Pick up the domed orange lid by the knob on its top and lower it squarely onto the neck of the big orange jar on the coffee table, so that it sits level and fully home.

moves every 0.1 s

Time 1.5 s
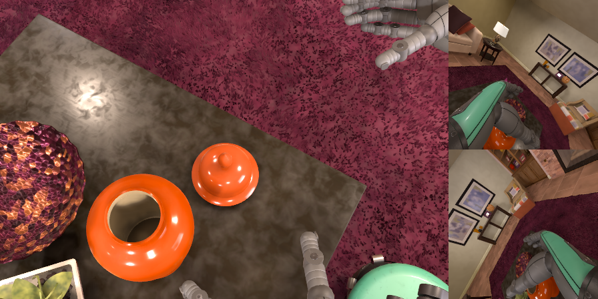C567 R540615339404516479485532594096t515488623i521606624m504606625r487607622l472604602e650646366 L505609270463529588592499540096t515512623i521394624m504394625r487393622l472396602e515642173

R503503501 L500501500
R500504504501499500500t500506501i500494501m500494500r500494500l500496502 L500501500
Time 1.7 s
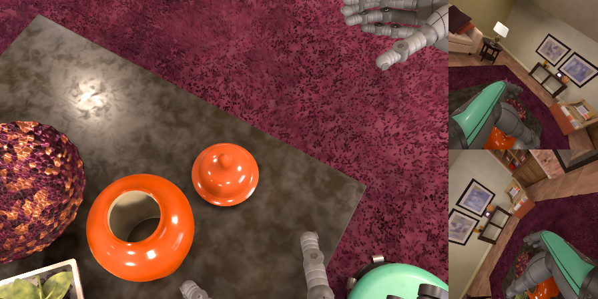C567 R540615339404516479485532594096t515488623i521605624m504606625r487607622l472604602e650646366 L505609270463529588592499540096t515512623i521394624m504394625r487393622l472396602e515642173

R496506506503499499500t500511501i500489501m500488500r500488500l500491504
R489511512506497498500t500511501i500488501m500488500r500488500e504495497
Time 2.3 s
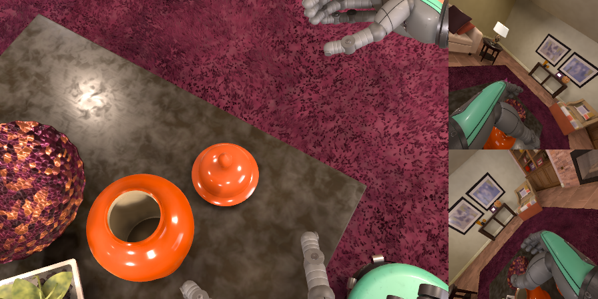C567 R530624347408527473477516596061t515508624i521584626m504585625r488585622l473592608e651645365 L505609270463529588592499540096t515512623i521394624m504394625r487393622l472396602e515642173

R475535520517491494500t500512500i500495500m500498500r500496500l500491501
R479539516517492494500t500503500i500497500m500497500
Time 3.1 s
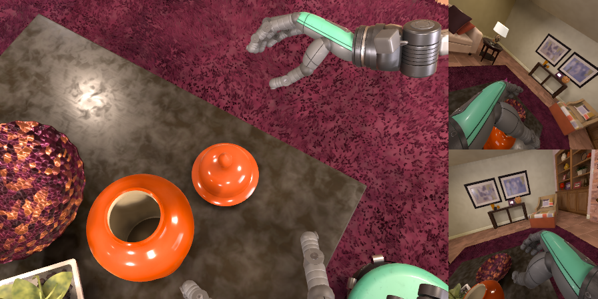C567 R515663356424559471450477583051t515514624i521580625m504580625r488581622l473583609e647647367 L505609270463529588592499540096t515512623i521394624m504394625r487393622l472396602e515642173

R492555500517492494500
R493555499516491494500
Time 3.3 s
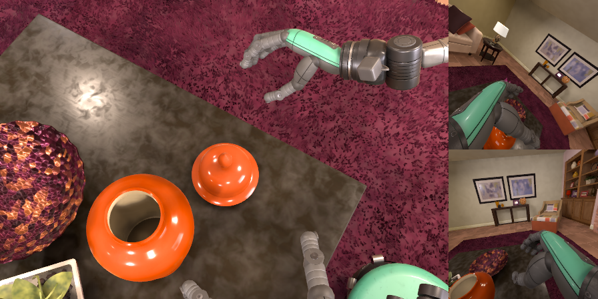C567 R513674356429565474444469576052t515514624i521581625m504580625r488581622l473583609e645650368 L505609270463529588592499540096t515512623i521394624m504394625r487393622l472396602e515642173

R494556499516491494500
R494556499516491494500
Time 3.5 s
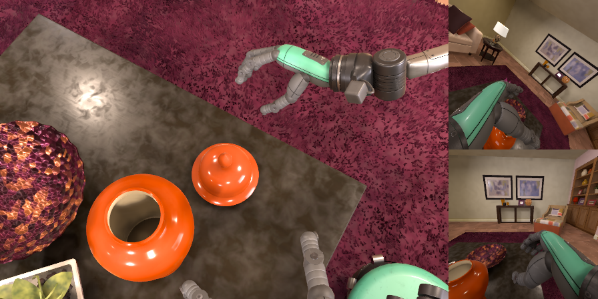C567 R512686356433571477437463568052t515514624i521581625m504580625r488581622l473583609e643655369 L505609270463529588592499540096t515512623i521394624m504394625r487393622l472396602e515642173

R494556498516491493500
R495548499514493494500
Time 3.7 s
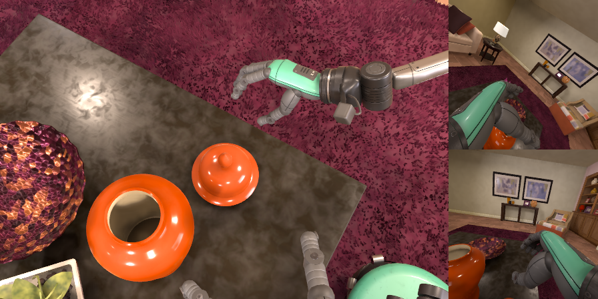C567 R511697356438576481431459559052t515514624i521581625m504580625r488581622l473583609e640661370 L505609270463530588592499540096t515512623i521394624m504394625r487393622l472396602e515642173

R496536498511495496500
R497527498508496497500e497522498
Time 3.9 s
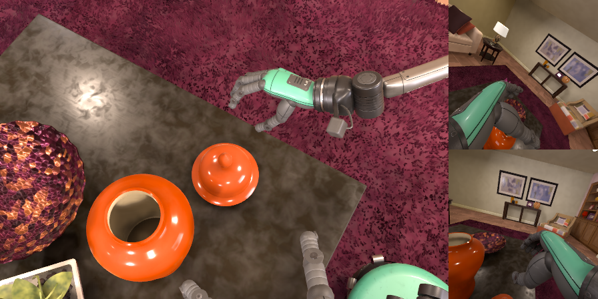C567 R510704355441579485428456554052t515514624i521581625m504580625r488581622l473583609e638665370 L505609270463530588592499540096t515512623i521394624m504394625r487393622l472396602e515642173

R498526499507496497500e500527496
R499530500508496497500e500532493
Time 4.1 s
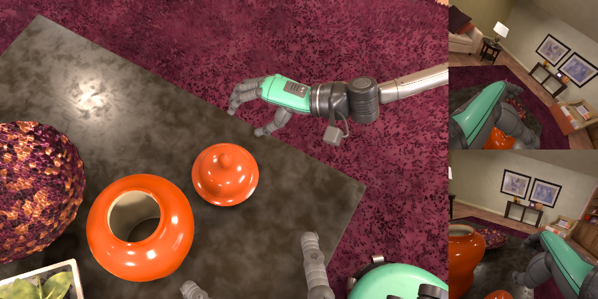C567 R510709355443581487425455549052t515514624i521581625m504580625r488581622l473583609e638672369 L505609270463529588592499540096t515512623i521394624m504394625r487393622l472396602e515641173

R496539499511494496500e498541489
R494548499514492495500e495548483
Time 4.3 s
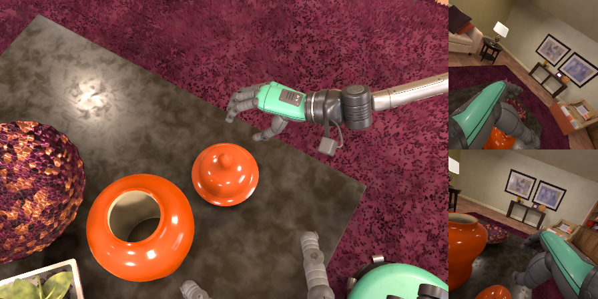C567 R509718355446584491422454542052t515514624i521581625m504580625r488581622l473583609e638681366 L505609270463529588592499540096t515512623i521394624m504394625r487393622l472396602e515642173

R493553499516491494500e492547480
R492550499516492494500e491539480
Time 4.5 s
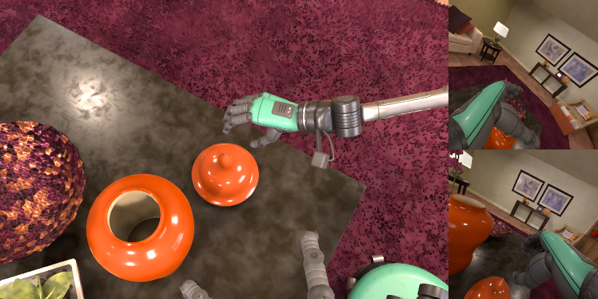C567 R508726355449586496418453534052t515514624i521581625m504580625r488581622l473583609e636692362 L505609270463529588592499540096t515512623i521394624m504394625r487393622l472396602e515642173

R493542499513493495500e490528484
R494533500511494496500e491519489
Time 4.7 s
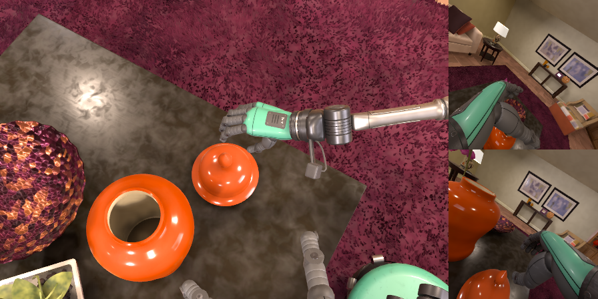C567 R506737355453588503415453523052t515514624i521581625m504580625r488581622l473583609e634699357 L505609270463529588592499540096t515512623i521394624m504394625r487393622l472396602e515641173

R495524500508496497500e493511493
R496517500506497498500e495506496
